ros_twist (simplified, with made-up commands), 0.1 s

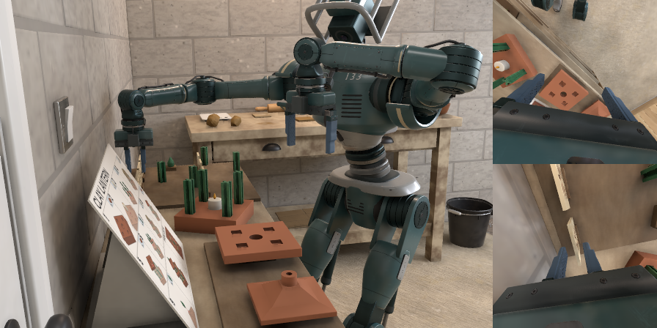R 557 -409 113, 1 -1 -100, -86 51 -1, 31. L 404 159 246, 0 0 -100, 0 100 0, 110. Base. Camera 1225 907 479, -62 -74 -24, -76 65 -3

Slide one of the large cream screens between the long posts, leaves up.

right_twist: {linear: {x: 0.001, y: -0.001, z: -0.064}, angular: {x: 0.00, y: 0.00, z: 0.00}}
right_gripper: {position: 0.031}
left_twist: {linear: {x: 0.000, y: 0.000, z: 0.000}, angular: {x: 0.00, y: 0.00, z: 0.00}}
left_gripper: {position: 0.110}
cmd_vel: {linear: {x: 0.000, y: 0.000}, angular: {z: 0.00}}
